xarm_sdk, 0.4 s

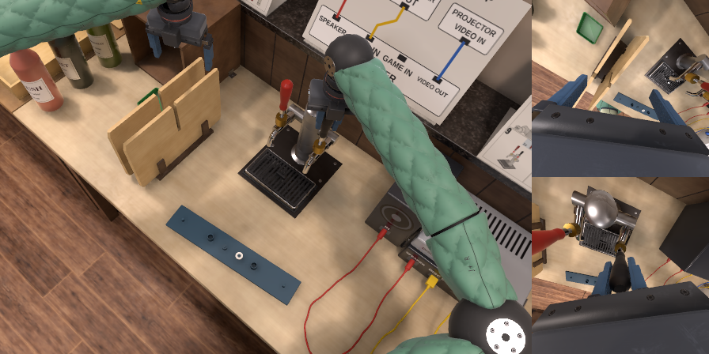R 837 -308 291, 0 0 -100, 17 -99 0, 26. L 875 42 341, 0 0 -100, 0 -100 0, 110. Base. Camera 269 -274 1073, 45 7 -89, 27 -96 6
right.set_servo_cartesian([837.2, -308.0, 291.2, -179.9, -0.3, 9.9])
right.set_gripper_position(204)
left.set_servo_cartesian([874.6, 42.2, 341.3, -179.8, 0.1, 0.1])
left.set_gripper_position(850)
base.move(0.0, 0.0, 0.0)

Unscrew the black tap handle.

right.set_servo_cartesian([837.2, -308.0, 291.7, -180.0, -0.2, 9.5])
right.set_gripper_position(281)
left.set_servo_cartesian([874.3, 42.5, 341.6, -179.9, 0.1, 0.1])
